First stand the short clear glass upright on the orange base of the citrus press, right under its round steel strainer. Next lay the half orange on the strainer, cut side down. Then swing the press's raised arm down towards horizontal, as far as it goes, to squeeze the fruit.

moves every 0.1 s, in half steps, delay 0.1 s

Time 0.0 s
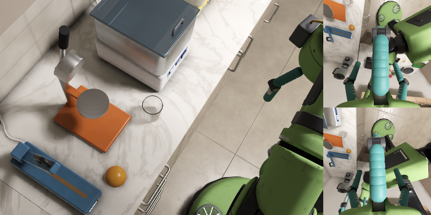C567 R616632359500600500598500522102e681600349 L571633317500600500598500522102e544612264

hold
L489514504e480510508
L471536514e451526517
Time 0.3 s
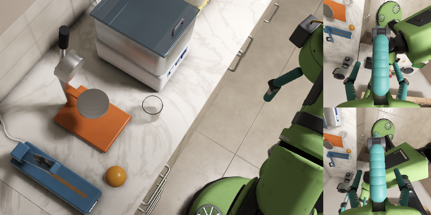C567 R616632359500600500598500522102e681600349 L571633318500600500598500522102e544612264

L451558524500502500500
L436572529503502501500e436546512
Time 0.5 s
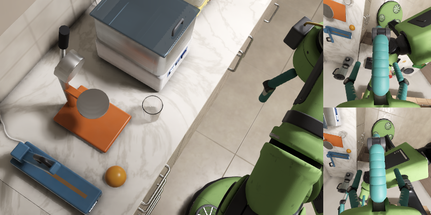C567 R617632359500600500598500522102e681600349 L567637319500600500598500522102e538615266

L429582532e442550506
L425590534503502503500e440558506
